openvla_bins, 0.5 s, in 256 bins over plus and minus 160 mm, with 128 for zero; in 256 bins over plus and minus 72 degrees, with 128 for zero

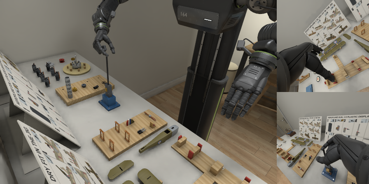R -123 -167 839, 59 81 -3, -64 44 -64, 14, tips 13 21 104, 13 58 105, 6 37 62, -8 34 55, -18 32 50. L 258 36 531, -4 84 55, 73 -35 59, 81, tips 13 10 103, 18 -89 104, 3 -90 105, -11 -90 102, -24 -88 86. Base. Camera 1384, 4 -84 -54

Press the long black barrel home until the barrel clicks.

126 134 130 128 128 128 46 128 128 128 128 128 128 128 128 128 128 128 128 128 128 128 128 128 128 128 128 128 255 128 128 128 128 128 128 128 128 128 128 128 128 128 128 128 128 128 128
